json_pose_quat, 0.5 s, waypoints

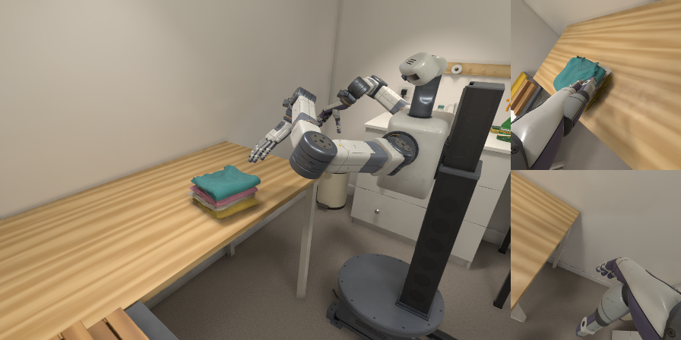R 420 -71 931, 2 10 -99, 98 -18 1, 96, tips 15 -12 123, 21 106 124, 4 106 125, -13 107 121, -28 103 103. L 427 340 913, -7 -10 -99, -54 -83 12, 30, tips 56 -104 74, 26 -144 97, 4 -153 102, -18 -145 97, -40 -123 85. Base. Camera -109 1161 1315, 56 -72 -42, -79 -62 1
{"right": {"position": [0.420, -0.071, 0.931], "rotation": [0.030, -0.768, -0.639, -0.040], "gripper": 0.096, "thumb": [0.015, -0.012, 0.123], "index": [0.021, 0.106, 0.124], "middle": [0.004, 0.106, 0.125], "ring": [-0.013, 0.107, 0.121], "little": [-0.028, 0.103, 0.103]}, "left": {"position": [0.427, 0.340, 0.913], "rotation": [0.057, 0.957, -0.284, -0.020], "gripper": 0.030, "thumb": [0.056, -0.104, 0.074], "index": [0.026, -0.144, 0.097], "middle": [0.004, -0.153, 0.102], "ring": [-0.018, -0.145, 0.097], "little": [-0.040, -0.123, 0.085]}, "base": [0.000, 0.000, 0.000]}

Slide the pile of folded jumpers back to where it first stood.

{"right": {"thumb": [0.015, -0.012, 0.122], "index": [0.021, 0.107, 0.124], "middle": [0.004, 0.107, 0.125], "little": [-0.028, 0.104, 0.103]}, "left": {"position": [0.439, 0.316, 0.862], "rotation": [0.094, 0.951, -0.293, -0.031], "ring": [-0.018, -0.144, 0.097]}}
